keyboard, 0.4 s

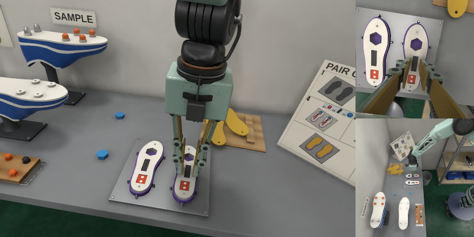R 53 406 401, 0 100 0, 99 0 -14, 24. Camera 453, 4 56 83, 100 -7 0

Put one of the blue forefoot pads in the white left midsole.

> r5 s1
